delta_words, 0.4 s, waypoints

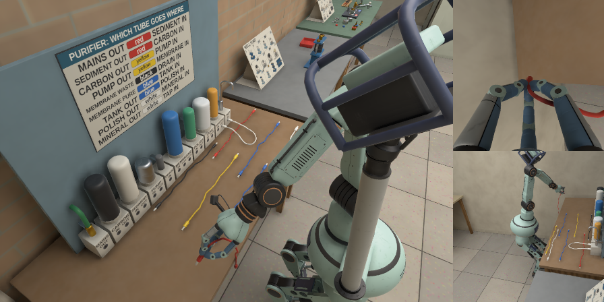R -53 738 382, -66 67 -34, 67 73 12, 1, tips 0 -10 148, 7 6 146, -6 4 146. Base. Camera 1766, 0 68 73, 100 0 0

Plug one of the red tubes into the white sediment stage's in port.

R left 80 down 56 away 87 tipaway 1 cw 23 tipleft 10 open 5t500527482i488483489m503496498 B500500500
